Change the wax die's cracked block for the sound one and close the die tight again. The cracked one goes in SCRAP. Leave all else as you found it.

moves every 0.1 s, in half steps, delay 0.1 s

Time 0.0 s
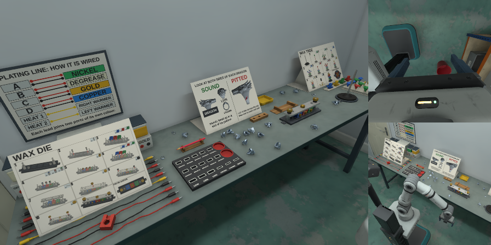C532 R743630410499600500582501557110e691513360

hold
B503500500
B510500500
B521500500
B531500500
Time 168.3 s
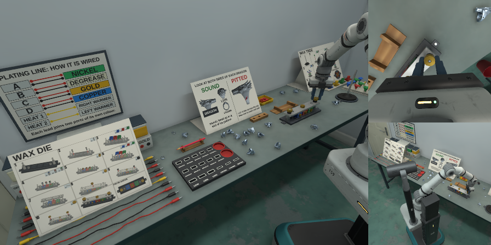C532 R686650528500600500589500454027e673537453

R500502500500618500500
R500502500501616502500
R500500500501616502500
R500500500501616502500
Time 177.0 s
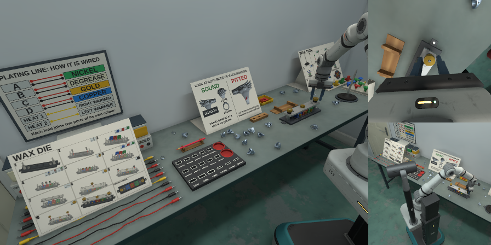C532 R686651528500600500596500473035e673537453

R500498500499380498500
R500500500499380498500
R500500500500378500500
R500500500500378500500
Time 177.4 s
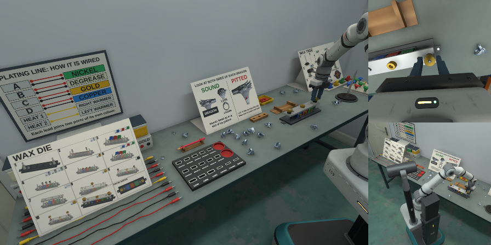C532 R686651528500600500584500555035e673537453

R500498500500380500500
R500500500499380498500
R500500500499388498500
R500500500500426500500
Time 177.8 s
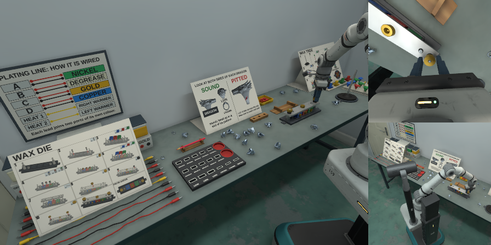C532 R686651528500600500514500599035e673537453

R500498500500470500483
hold
hold
hold
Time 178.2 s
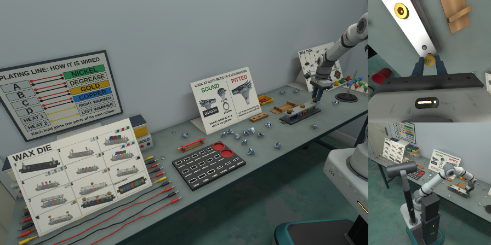C532 R687650528500600500491500600027e673537453

R500500500500508500500
R500500500500548500500
R500500500501592502500
R500500500501616502500
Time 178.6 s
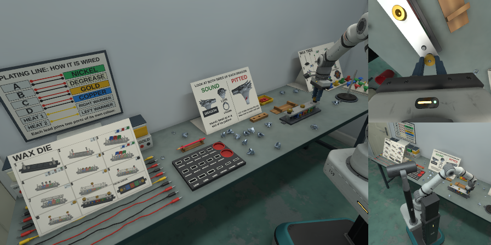C532 R687650528500600500513500599027e673537453

R500500500501620502500
R500500500500620500500
R500500500502620499500
R500500500502622499500
